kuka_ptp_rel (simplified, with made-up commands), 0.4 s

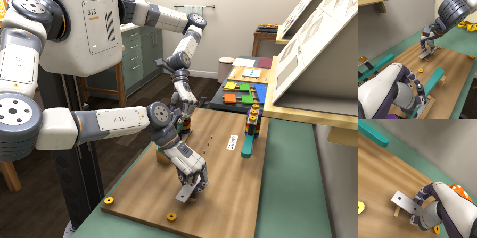R joints 52 51 -86 112 20 -67 83, 511 -203 58, 0 0 -100, 99 -12 0, 27, tips 15 25 124, 23 66 125, 6 66 126, -10 41 57, -22 41 52. L joints 69 48 -104 128 30 -38 81, 376 17 132, -22 -39 -89, -86 50 -1, 15, tips 15 -26 125, 15 -68 125, 6 -43 74, -10 -41 66, -21 -39 60. Torso joints 798. Base. Camera 687 -747 567, -32 83 -46, 93 36 -1

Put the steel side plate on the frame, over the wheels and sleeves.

R: PTP_REL {A1 0.11, A2 0.01, A3 0.14, A4 0.35, A5 0.16, A6 -0.39, A7 -0.06}
R: GRIP(11.9)
R: SET_ring({ring_x -0.1, ring_y 1.1, ring_z -1.1})
R: SET_little({little_x -0.4, little_y 1.1, little_z -1.0})
L: PTP_REL {A1 0.31, A2 0.09, A3 0.05, A4 0.28, A5 0.34, A6 -0.17, A7 -0.04}
L: GRIP(14.8)
